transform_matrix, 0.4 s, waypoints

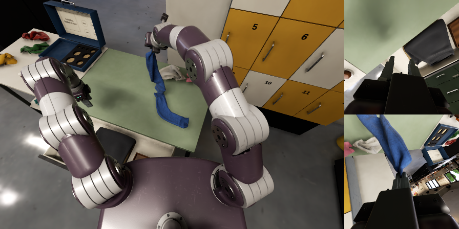R 674 95 541, 66 30 -69, -11 95 30, 4. L 501 463 315, 1 0 -100, -94 -34 -1, 40. Base. Head 0 60. Camera 11 2 1025, 50 0 -87, 0 -100 0
right matrix: -0.746 -0.111 0.657 0.674 0.120 0.948 0.296 0.095 -0.656 0.300 -0.693 0.541; gripper: 0.004
left matrix: 0.338 -0.941 0.012 0.501 -0.941 -0.338 -0.005 0.463 0.008 -0.009 -1.000 0.315; gripper: 0.040
base: 0.000 0.000 0.000
head: -0.002 1.048

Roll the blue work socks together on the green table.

right matrix: -0.745 -0.112 0.657 0.674 0.119 0.947 0.298 0.095 -0.656 0.300 -0.693 0.541; gripper: 0.000
left matrix: 0.338 -0.941 0.012 0.501 -0.941 -0.338 -0.005 0.463 0.008 -0.010 -1.000 0.315
